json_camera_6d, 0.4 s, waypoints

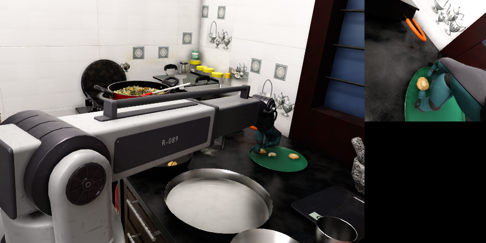R 299 111 1097, -7 94 33, 63 -22 75, 21, tips 17 20 106, 17 76 106, 7 36 87, -9 31 78, -19 32 70. Base. Camera 1319, 5 -93 -35
{"arm": {"position": [0.299, 0.111, 1.097], "rotation": [-0.774, -0.261, 0.577, 0.630, -0.216, 0.746], "gripper": 0.021, "thumb": [0.017, 0.020, 0.106], "index": [0.017, 0.076, 0.106], "middle": [0.007, 0.036, 0.087], "ring": [-0.009, 0.031, 0.078], "little": [-0.019, 0.032, 0.070]}, "base": [0.000, 0.000, 0.000]}

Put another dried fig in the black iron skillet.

{"arm": {"position": [0.299, 0.121, 1.101], "rotation": [-0.774, -0.261, 0.577, 0.629, -0.217, 0.746], "gripper": 0.019, "thumb": [0.017, 0.022, 0.105], "index": [0.017, 0.074, 0.105], "middle": [0.007, 0.036, 0.086], "ring": [-0.009, 0.031, 0.078], "little": [-0.018, 0.032, 0.070]}, "base": [0.000, 0.000, 0.000]}
